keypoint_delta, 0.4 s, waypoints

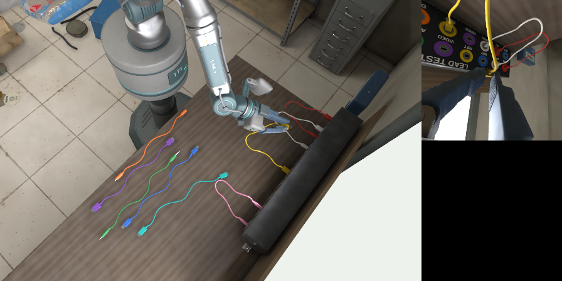R 263 892 437, 87 49 -8, 17 -16 97, 13. Base. Camera 1067, 1 92 38, 100 -1 0

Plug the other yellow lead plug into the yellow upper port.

R545546509462500425474504392 B500500500
